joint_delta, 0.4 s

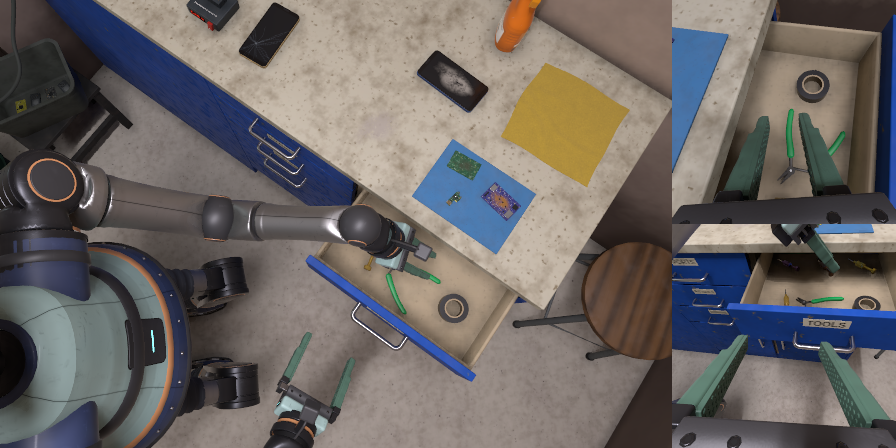R joints 10 21 -14 130 -129 80 -8, 415 -69 171, 44 68 -59, 76 -63 -16, 80. L joints 39 -4 -15 78 13 -78 169, 631 64 120, 57 -29 -77, -47 -88 -2, 32. Torso joints 246. Camera 439 -12 1061, 3 19 -98, 99 -16 0

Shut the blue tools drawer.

R543405306402238528566500 L530473614608465344430511
